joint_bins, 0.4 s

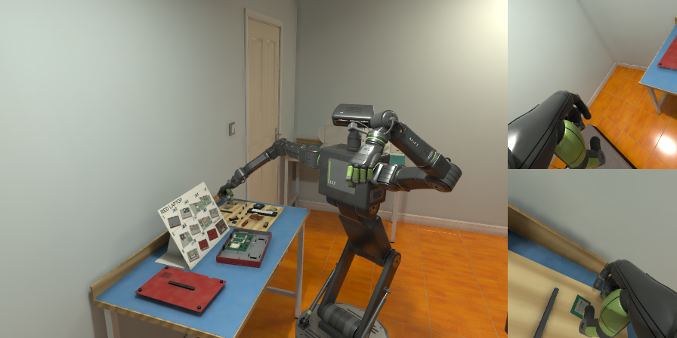R joints 89 104 -121 83 -132 40 -100, 254 -747 55, 1 -3 -100, 34 -94 3, 18, tips 17 23 106, 17 70 108, 7 43 75, -10 40 66, -21 39 60. L joints 124 59 -80 88 85 -99 32, 482 355 504, -1 1 -100, -100 -9 1, 18, tips 17 -23 106, 17 -70 108, 6 -43 74, -10 -40 66, -22 -39 60. Torso joints 452. Base. Camera 1383 972 877, -59 -75 -29, -78 62 0

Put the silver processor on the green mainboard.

127 126 122 126 125 123 135 48 128 128 128 128 128 128 128 128 128 128 128 128 128 128 128 128 128 128 128 128 128 128 50 128 128 128 128 128 128 128 128 128 128 128 128 128 128 128 128 128 128 128
